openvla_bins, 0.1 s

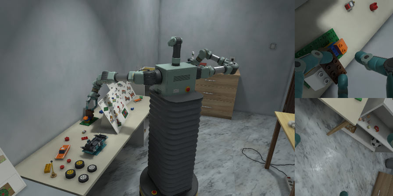R 406 -266 2070, -51 62 60, 32 -51 80, 142, tips 0 -82 147, 71 41 147, -71 41 147. L -519 89 1855, -25 92 -31, -22 -36 -90, 43, tips 0 29 146, 24 -15 146, -25 -17 147. Base. Camera 901, 2 -93 -37

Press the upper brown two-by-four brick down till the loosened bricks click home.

127 128 128 128 128 128 255 128 128 128 128 128 128 128 128 128 128 121 126 128 128 128 147 128 128 128 128 128 128 128 128 128 128 128 128
